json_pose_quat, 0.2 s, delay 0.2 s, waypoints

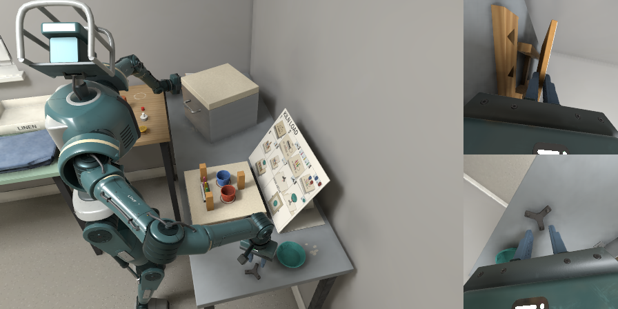R 491 -418 47, 0 0 -100, -79 62 0, 33. L 415 766 59, 91 38 -17, 18 1 98, 10. Base. Camera 289 -915 1038, 16 71 -69, 98 -22 0
{"right": {"position": [0.491, -0.418, 0.047], "rotation": [0.002, -0.438, 0.899, -0.001], "gripper": 0.033}, "left": {"position": [0.415, 0.766, 0.059], "rotation": [0.342, 0.443, 0.622, 0.548], "gripper": 0.010}, "base": [0.000, 0.000, 0.000]}

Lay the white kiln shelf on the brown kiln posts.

{"right": {"rotation": [0.006, -0.437, 0.899, -0.001]}, "left": {"position": [0.408, 0.760, 0.127], "rotation": [0.340, 0.445, 0.623, 0.546], "gripper": 0.000}, "base": [0.001, 0.000, 0.000]}
